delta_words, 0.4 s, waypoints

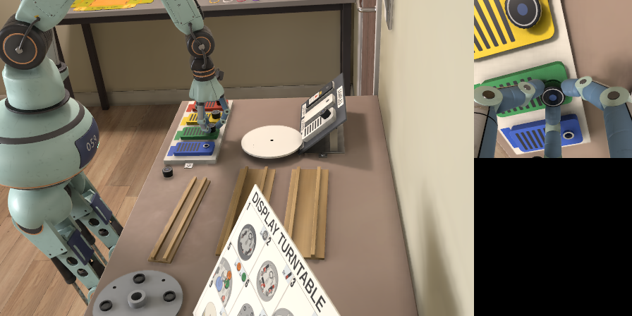R -147 758 1406, 0 100 0, 60 0 -80, 22, tips 0 -19 145, 16 9 145, -16 9 146. Base. Camera 803, -5 53 85, 100 10 0

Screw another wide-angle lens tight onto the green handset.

R right 0 cw 50 close 15t500511495i487493493m514492493 B500500500
